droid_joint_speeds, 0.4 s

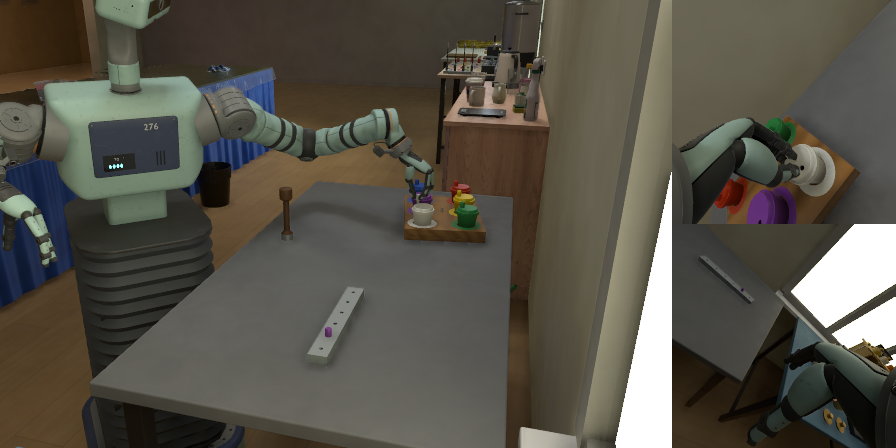R joints 56 72 -22 116 107 -92 43, 511 -237 215, 0 0 -100, 82 57 0, 81, tips 13 -10 103, 18 89 104, 3 90 105. L joints -25 54 54 111 79 -96 59, 281 656 110, 0 0 -100, -66 -75 0, 4, tips 12 -30 104, 20 -46 105, 5 -47 106. Torso joints 187. Base. Camera 1475 -204 575, -83 43 -35, 46 89 0

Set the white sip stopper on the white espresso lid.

[0.00, 0.00, 0.00, 0.00, 0.00, 0.00, 0.00, 0.00, 0.000, 0.000, 0.000, 0.000, 0.000, 0.000, 0.000, 0.000, 0.000, 0.02, -0.03, -0.05, -0.01, -0.06, 0.05, -0.03, 1.00, 0.000, 0.000, 0.000, 0.000, 0.000, 0.000, 0.000, 0.000, 0.000, 0.000, 0.000, 0.000, 0.000]
